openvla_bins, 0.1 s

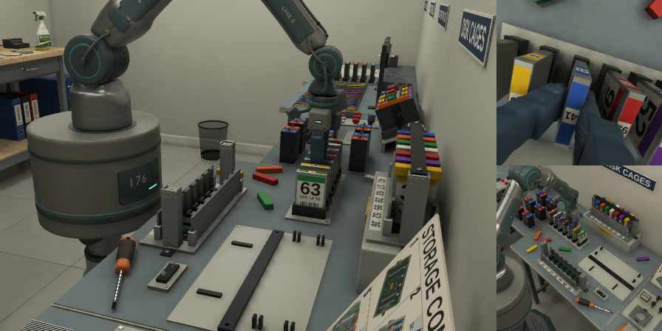R 173 -1 1178, -2 94 34, 30 -32 90, 14. Base. Camera 1343, 2 -94 -34

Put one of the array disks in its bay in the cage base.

128 125 127 128 128 128 1 128 128 128
